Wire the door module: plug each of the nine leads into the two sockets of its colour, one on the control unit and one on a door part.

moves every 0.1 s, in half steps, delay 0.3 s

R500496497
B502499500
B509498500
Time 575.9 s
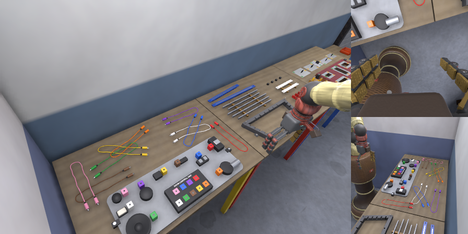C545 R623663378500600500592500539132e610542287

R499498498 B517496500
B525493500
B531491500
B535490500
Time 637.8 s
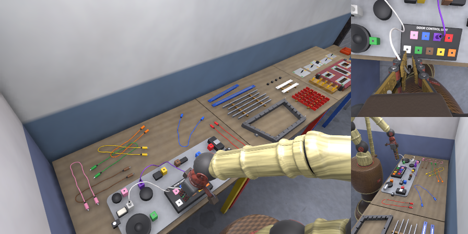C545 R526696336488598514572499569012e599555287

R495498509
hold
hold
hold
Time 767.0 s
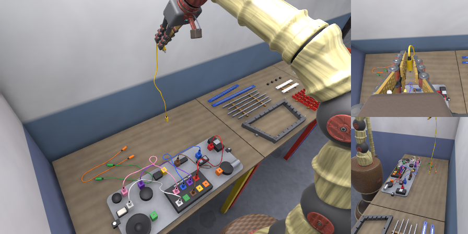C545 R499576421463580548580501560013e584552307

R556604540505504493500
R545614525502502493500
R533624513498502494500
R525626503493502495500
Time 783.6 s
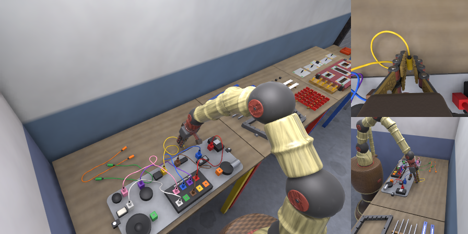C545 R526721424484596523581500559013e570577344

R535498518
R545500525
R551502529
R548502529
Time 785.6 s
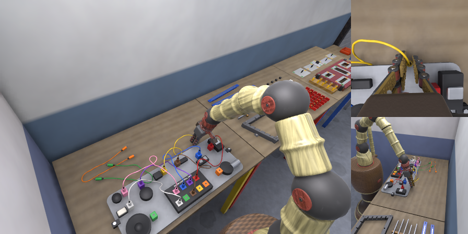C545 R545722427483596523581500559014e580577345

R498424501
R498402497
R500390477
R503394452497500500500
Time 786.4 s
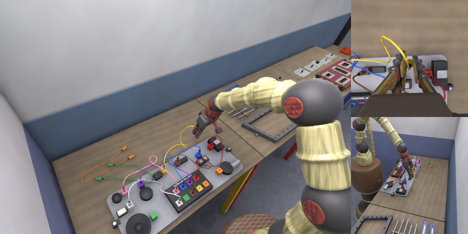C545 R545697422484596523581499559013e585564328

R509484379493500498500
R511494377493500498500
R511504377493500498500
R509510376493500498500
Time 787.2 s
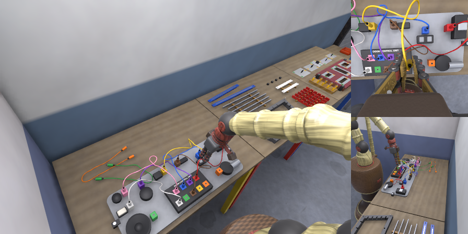C545 R549686373488598518581499559013e599555288

R490552475
R480532510497500500500
R480516523497500500500
R486504521
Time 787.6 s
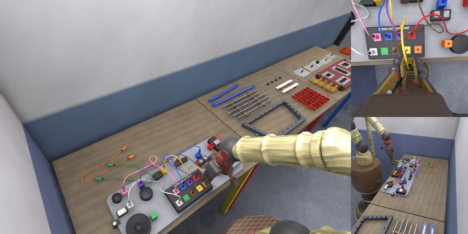C545 R549696353489598516581499559013e603556282

R497498510
R503496500
R503496498
hold
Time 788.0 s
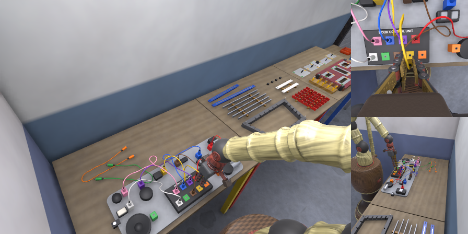C545 R545701357490599514581500559013e596556290

hold
R501504502496500498500
R501512502493500495500
R498524504492500493500
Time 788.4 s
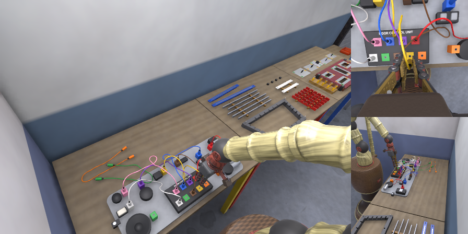C545 R545701357490598515581500559013e596556290

R497530505489500493500
R500530503
R501524502499500498500
R503520498500500500500
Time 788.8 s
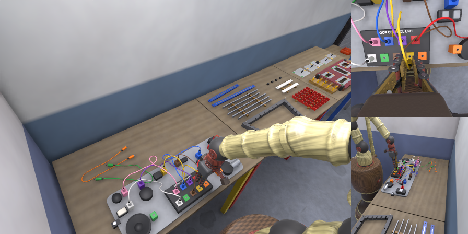C545 R544705358494599509581500559013e590558299

R503518498
R503518500
R503516500
R503516498
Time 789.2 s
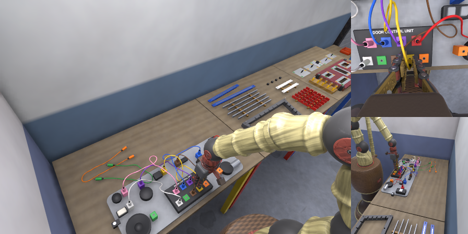C545 R544711358495600507581500559013e587559302

R502518496
R502520496
R503518498
hold
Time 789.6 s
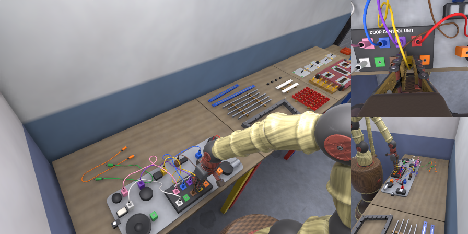C545 R544714359495600507581500559012e586560305

hold
R502508499
R501500502500500500510
R501498502
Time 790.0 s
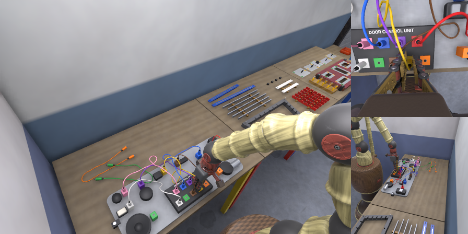C545 R544715358495600507581500559012e585561306

hold
hold
hold
hold
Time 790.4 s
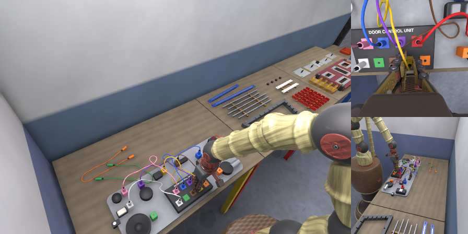C545 R544715359496600506581500559014e585561306

R503498495
R509498488
R515498480
R525494467
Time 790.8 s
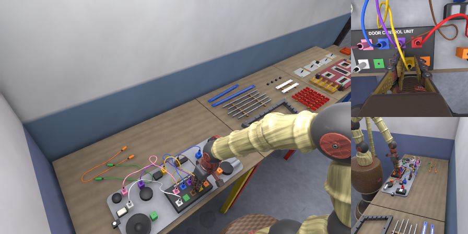C545 R544715359495600507581500559023e585561306

R532486457
R531458458
R523426467500500500505
R503402485500506500500
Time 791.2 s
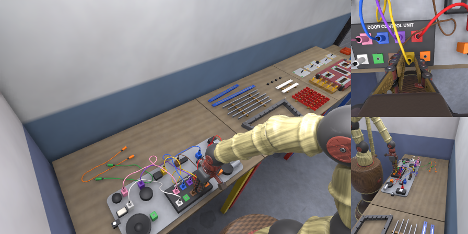C545 R548714354495600507581500559022e589559300

R481398502498516501500
R446418522495532504500
R413446538492548503500
R392470547492558503500
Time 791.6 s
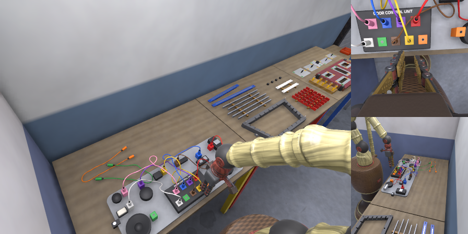C545 R551701348495600508582500558023e599556287

R385484547494562505500
R386488546494564505500
R388488545495564507500
R386492546495564507500
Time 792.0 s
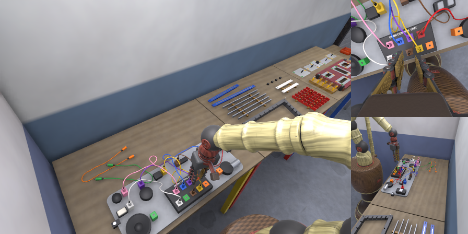C545 R534689355495600506596503529028e595554292

R385494544495564507500
R385496547495566507500
R385496547495566507500
R385502547497564505500
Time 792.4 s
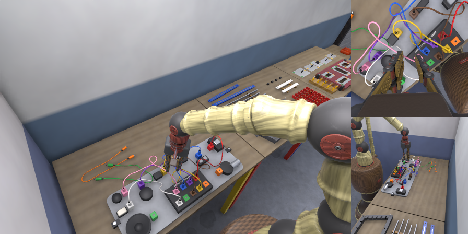C545 R509687364496600503598505481028e578558306

R385506547497564505500
R386516546494562505500
R391526545494562505500
R396540543495560504500
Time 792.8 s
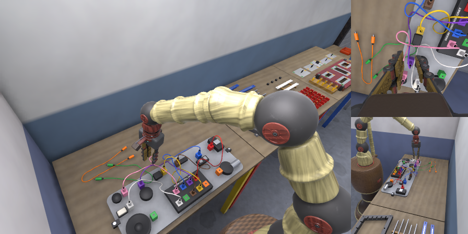C545 R484688374495600502578505437028e560565317

R402552541497556505500
R417572534498546504500
R435582528498536504500
R460574516500524503500
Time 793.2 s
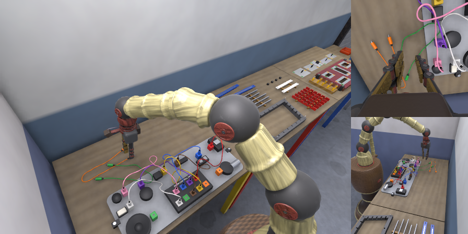C545 R460694384495600500542502409028e541578329

R482552509500512503500
R497524502
hold
hold
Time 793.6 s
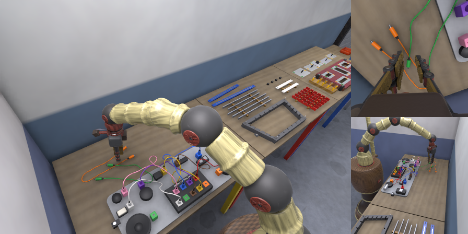C545 R445711390494600499515500401028e528594336

R502496499501500502500
hold
R499498498500502500503
R492506496500504500500
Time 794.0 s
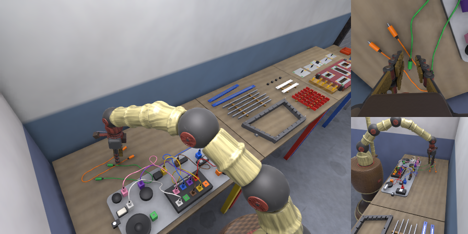C545 R444714390493600499514500401028e527596337

R482518494501508502500
R471534492501512502500
R465544492500516503500
R471544492500512503500
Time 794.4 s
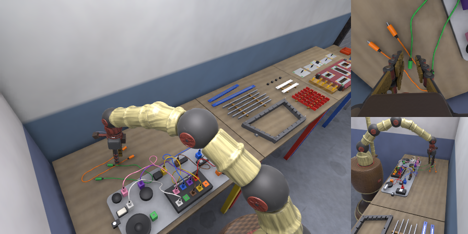C545 R443715390493600499512500401028e526597337

R483534495501506502500
R498522497
R503512498
R504504499
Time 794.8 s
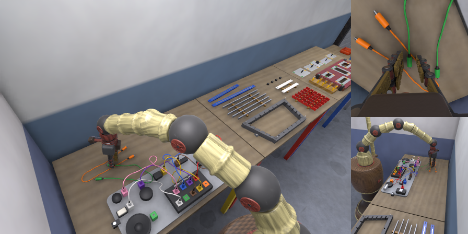C545 R435726388492600500502500400031e520606338

hold
hold
R504502499500500500481
hold
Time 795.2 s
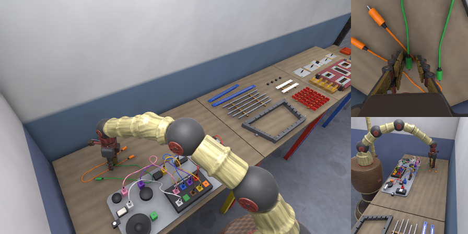C545 R435728388492600500502501400031e519607338

hold
hold
hold
hold
hold
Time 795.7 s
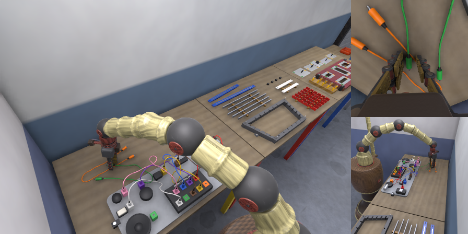C545 R435728388491600500502500400030e519607338

hold
hold
hold
R504484499
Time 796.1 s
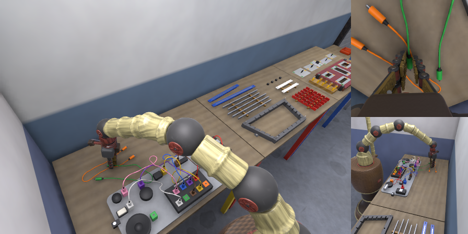C545 R435728388492600500502500400014e519607338

R506462498502496499500
R504424492503486500500
R505392483506470501500
R506386472511446501500
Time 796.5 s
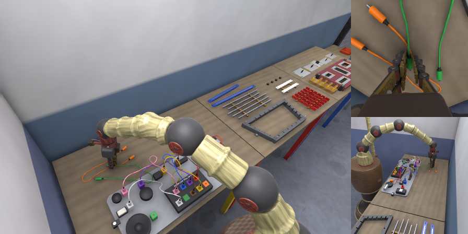C545 R435728388492600500502500400014e520606338

R509400463516426500500
R507428457518414496500
R507454457519408495500
R505478455519406495500
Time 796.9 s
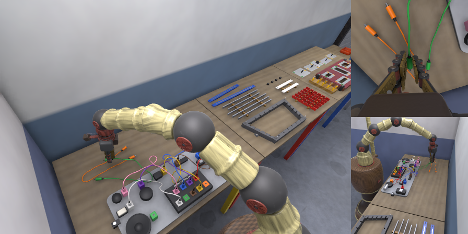C545 R436706384490599504532507405014e527591330

R507488457519406492500
R507498457521406491500
R507508457523406490500
R508524455523408487500
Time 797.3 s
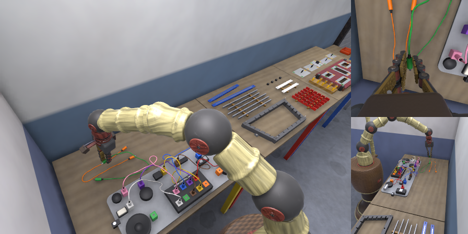C545 R437698374488599511585516449013e531583322

R507540457522410486500
R506570459520420487500
R504586469517434489500
R504582479511458491500
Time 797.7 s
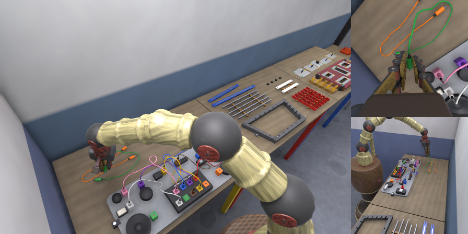C545 R438700366486597517599513510013e533581317

R503558490506480498500
R505528496503492500500
hold
hold
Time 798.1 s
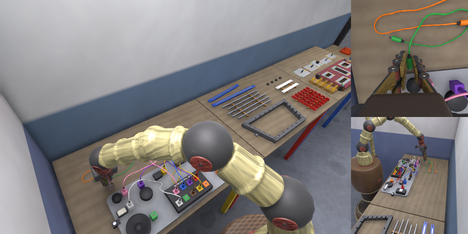C545 R438718360485596522583500556013e528586315

hold
R502502496
R505506493
R508512491
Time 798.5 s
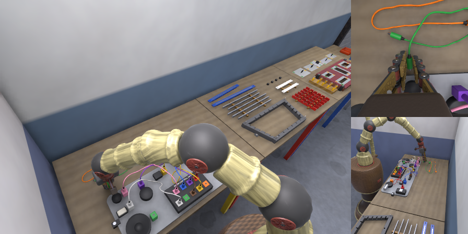C545 R439722359484596523581500559013e527587315

R511514489
R512510486
R512502486
R510492487
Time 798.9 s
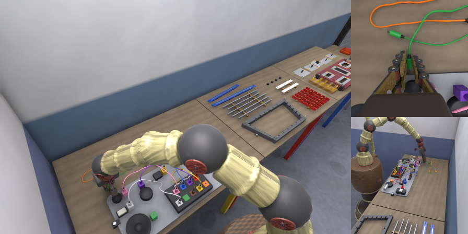C545 R439724358484596523581500559013e526588314

R510488490
R513486487
R513488485
R513490485
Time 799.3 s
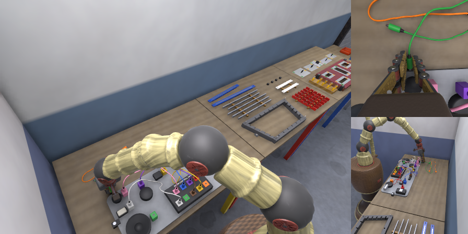C545 R441725356483596523581500559014e527587313

R512492486
R510494490
R507492492498500501493
R505474496
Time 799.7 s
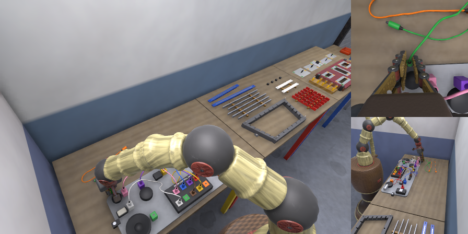C545 R443723353483596523581500559014e529585312

R501450502
R500416503
R506394501499500498500
R524382492
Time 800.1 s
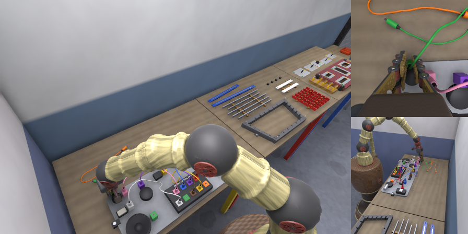C545 R444721352483596522581500559014e531583311

R544386478498500497500
R567404463498500497500
R587428452496500495500
R604458444495500494500
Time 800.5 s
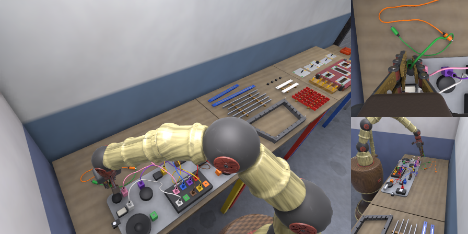C545 R445701352483596522581501559013e540574308

R610480439493502495500
R613502437493502495500
R610518439493500495500
R599544445495500494500
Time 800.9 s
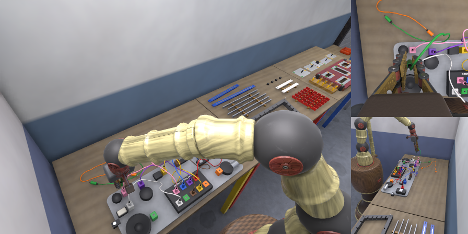C545 R463685342485597520580500560013e559562300

R584562455495500494500
R555564470
R529550485
R513526495
